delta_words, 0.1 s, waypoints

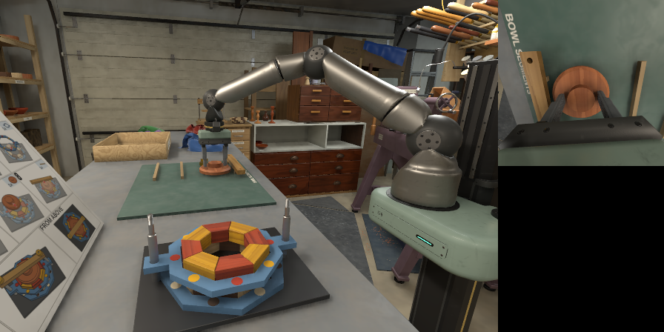R -122 248 933, 0 100 0, -96 0 -29, 62. Base. Camera 293, 0 27 96, 100 -1 0

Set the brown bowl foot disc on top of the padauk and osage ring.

R tipaway 0 close 24 B500500500
